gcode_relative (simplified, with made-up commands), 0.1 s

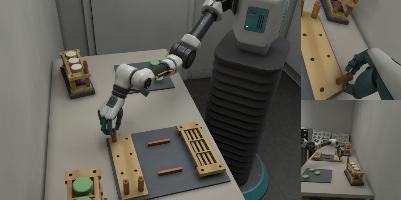R 695 -346 77, 5 -1 -100, 99 -12 5, 23, tips 15 26 124, 24 65 125, 6 65 125, -10 41 66, -21 39 60. Base. Camera 1416 190 912, -70 -37 -61, -47 88 1

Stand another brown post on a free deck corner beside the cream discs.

G91 G1 X-0.1 Y0.0 Z-1.1 A0.0 B0.0 C0.0 S15.5
M100 (thumb) 0.0 1.4 0.0
M100 (index) 0.0 -1.7 0.0
M100 (middle) 0.0 -1.7 0.0
